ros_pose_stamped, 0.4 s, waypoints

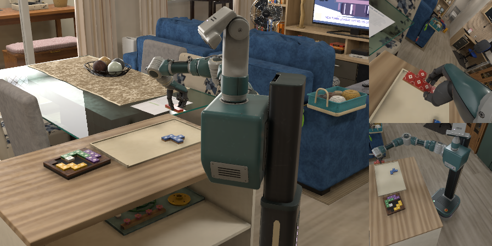R 469 -654 108, 0 0 -100, -59 -81 0, 23, tips 15 28 124, 23 66 125, 7 66 125, -10 42 56, -22 42 51. Base. Camera -241 1220 788, 32 -88 -35, -94 -34 0
pose: {position: {x: 0.4689, y: -0.6545, z: 0.1085}, orientation: {x: -0.950, y: 0.311, z: 0.000, w: 0.002}}
gripper: {position: 0.0228}
thumb: {thumb_x: 0.0154, thumb_y: 0.0278, thumb_z: 0.1244}
index: {index_x: 0.0234, index_y: 0.0657, index_z: 0.1254}
middle: {middle_x: 0.0066, middle_y: 0.0655, middle_z: 0.1254}
ring: {ring_x: -0.0100, ring_y: 0.0422, ring_z: 0.0562}
little: {little_x: -0.0218, little_y: 0.0417, little_z: 0.0510}
base: {forward: 0.0000, left: 0.0000, turn_left: 0.000}

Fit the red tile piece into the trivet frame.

pose: {position: {x: 0.5269, y: -0.5970, z: 0.1188}, orientation: {x: -0.993, y: 0.119, z: -0.003, w: 0.000}}
gripper: {position: 0.0084}
thumb: {thumb_x: 0.0163, thumb_y: 0.0391, thumb_z: 0.1219}
index: {index_x: 0.0228, index_y: 0.0610, index_z: 0.1243}
middle: {middle_x: 0.0063, middle_y: 0.0603, middle_z: 0.1237}
ring: {ring_x: -0.0101, ring_y: 0.0424, ring_z: 0.0561}
little: {little_x: -0.0211, little_y: 0.0409, little_z: 0.0516}
base: {forward: 0.0001, left: 0.0000, turn_left: 0.000}
